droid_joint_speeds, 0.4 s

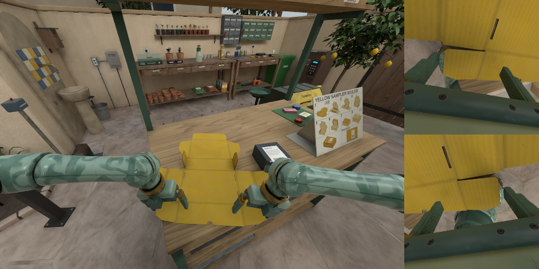R joints 79 55 -90 128 98 -85 100, 379 -168 29, 1 22 -97, -5 -97 -22, 110. L joints 90 42 -101 121 99 -79 100, 400 115 28, 0 -21 -98, -5 -98 21, 110. Torso joints 284. Base. Head 0 37. Camera 174 0 513, 80 0 -60, 0 -100 0

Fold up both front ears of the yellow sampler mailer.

[0.00, 0.08, 0.14, 0.06, 0.11, 0.21, -0.16, 0.18, 0.01, 0.07, 0.14, 0.06, 0.10, 0.16, -0.12, 0.18, 0.000, 0.000, 0.000, 0.000, 0.00, 0.00]
